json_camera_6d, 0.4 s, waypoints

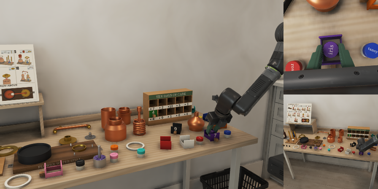R 351 179 1245, -15 73 67, 95 -8 30, 32. Base. Camera 506, 0 -97 -23
{"arm": {"position": [0.351, 0.179, 1.245], "rotation": [-0.269, -0.679, 0.682, 0.951, -0.075, 0.300], "gripper": 0.032}, "base": [0.000, 0.000, 0.000]}

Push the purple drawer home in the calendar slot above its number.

{"arm": {"position": [0.351, 0.184, 1.246], "rotation": [-0.269, -0.682, 0.680, 0.951, -0.075, 0.301], "gripper": 0.047}, "base": [0.000, 0.000, 0.000]}
